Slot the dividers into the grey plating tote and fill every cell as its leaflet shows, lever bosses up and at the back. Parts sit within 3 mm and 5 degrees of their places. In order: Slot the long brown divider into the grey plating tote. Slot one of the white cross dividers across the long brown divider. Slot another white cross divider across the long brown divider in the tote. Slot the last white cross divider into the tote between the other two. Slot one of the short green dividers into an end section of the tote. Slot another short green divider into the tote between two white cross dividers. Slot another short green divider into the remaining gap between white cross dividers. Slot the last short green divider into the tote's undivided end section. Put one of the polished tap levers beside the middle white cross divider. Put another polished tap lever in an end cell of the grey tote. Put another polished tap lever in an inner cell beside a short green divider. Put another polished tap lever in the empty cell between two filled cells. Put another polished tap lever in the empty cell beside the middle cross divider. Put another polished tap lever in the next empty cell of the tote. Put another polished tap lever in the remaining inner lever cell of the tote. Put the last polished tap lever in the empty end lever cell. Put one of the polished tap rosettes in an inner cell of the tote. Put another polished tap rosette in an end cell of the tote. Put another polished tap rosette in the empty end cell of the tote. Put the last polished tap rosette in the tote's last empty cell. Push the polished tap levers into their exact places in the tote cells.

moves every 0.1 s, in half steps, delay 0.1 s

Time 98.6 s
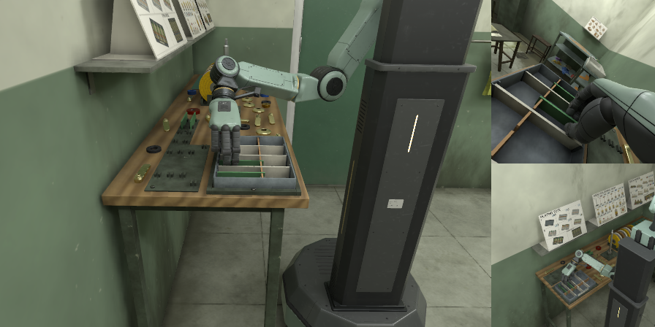C525 R491594455501599484503484401014t519540648i530573650m509573650r487549578e566555519

R500482503
R498466507
R489462530499506498500
R479466559500514497500
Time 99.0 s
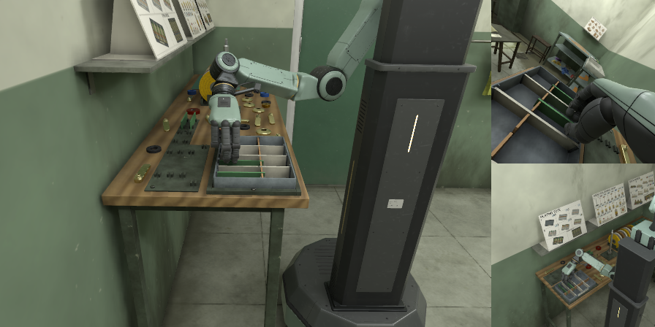C525 R491590456500599484503484401014t519540648i530573650m509573650r487548579e566554519

R468476589500520497500
R458484611500524497500
R454490622500526497500
R454490622500526497500
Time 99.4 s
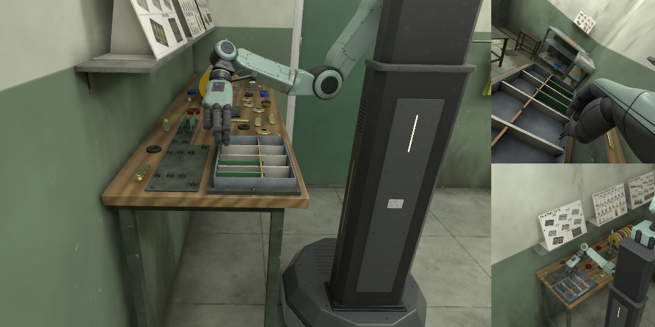C525 R484585474500599484488484402014t519540648i530573650m509573650r487548579e565555527

R454492622500530497500
R454492620502534499500
R454496620503540497500
R454500622505546496500
